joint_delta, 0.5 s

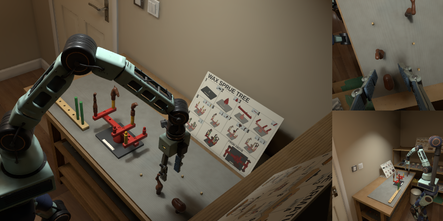R joints 26 32 -4 97 2 51 -130, 479 -249 160, 0 0 -100, 99 17 0, 55. Torso joints 369. Base. Camera -68 -945 1164, 45 63 -63, 85 -53 8

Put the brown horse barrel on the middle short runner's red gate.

R573580503432502483431500 B500500500
